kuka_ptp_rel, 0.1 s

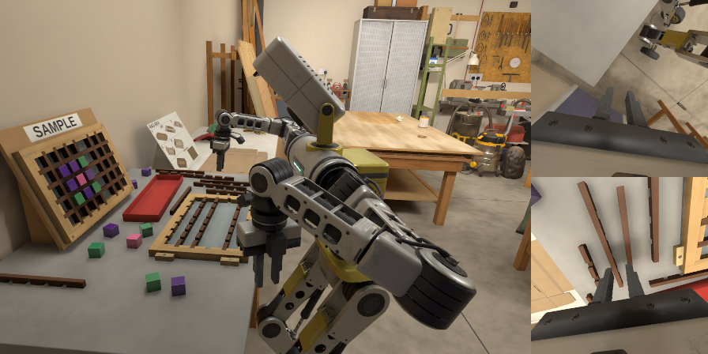R joints 103 99 -91 113 91 -97 -150, 317 -475 88, 7 -2 -100, 28 96 1, 23. L joints 131 93 -105 138 -72 108 -29, 249 329 131, 0 -1 -100, -98 -22 0, 23. Torso joints 353. Base. Camera 349 851 536, -16 -92 -35, -99 16 3

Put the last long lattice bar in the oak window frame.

R: PTP_REL {A1 1.26, A2 -0.37, A3 -2.23, A4 -4.12, A5 -1.46, A6 3.05, A7 -3.71}
L: PTP_REL {A1 0.25, A2 -0.26, A3 0.26, A4 -0.22, A5 0.46, A6 0.28, A7 0.13}
SET_torso({t1 -2.4})
